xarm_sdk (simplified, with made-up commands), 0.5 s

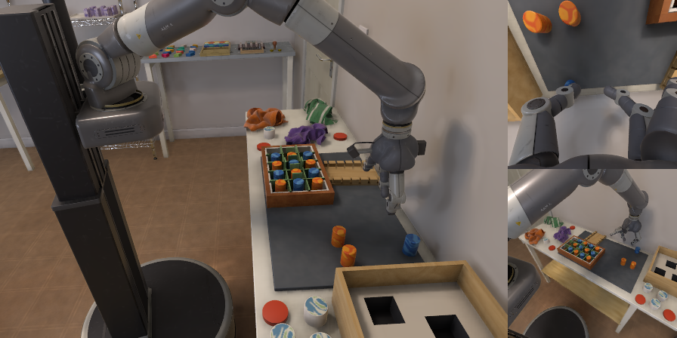R 669 -375 948, 7 -3 -100, 36 93 0, 41, tips 0 -33 176, 30 125 157, 0 31 178, -30 125 157. Camera 198 -930 1453, 20 82 -53, 97 -26 -4
arm.set_servo_cartesian([668.7, -374.9, 947.6, 179.9, 4.5, 159.0])
arm.set_gripper_position(230)
arm.move_thumb(0.0, -33.4, 175.9)
arm.move_index(30.3, 124.6, 157.2)
arm.move_middle(0.0, 31.2, 178.2)
arm.move_ring(-30.3, 124.6, 157.0)

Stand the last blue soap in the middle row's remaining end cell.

arm.set_servo_cartesian([695.0, -454.2, 924.3, 180.0, 6.1, 166.7])
arm.set_gripper_position(232)
arm.move_thumb(0.0, -33.8, 175.9)
arm.move_index(30.3, 123.7, 157.8)
arm.move_middle(0.0, 31.3, 178.1)
arm.move_ring(-30.3, 124.5, 157.1)
